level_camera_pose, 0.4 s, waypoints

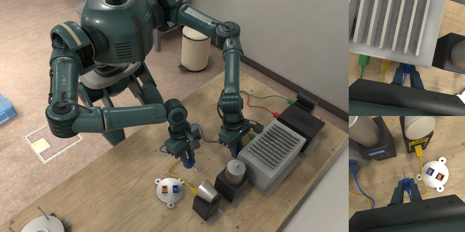R 69 797 493, 25 94 -24, -72 2 -69, 17. L 240 820 549, 23 94 -23, -72 0 -69, 17. Base. Camera 1653, 2 75 66, 100 -2 0
R517699373525594476428502431017 L560705387523594477428500431017 B500500500

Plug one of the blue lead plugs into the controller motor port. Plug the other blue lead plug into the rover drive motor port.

R517700373525594476428502431000 L560705387524594475428500431000 B501500500
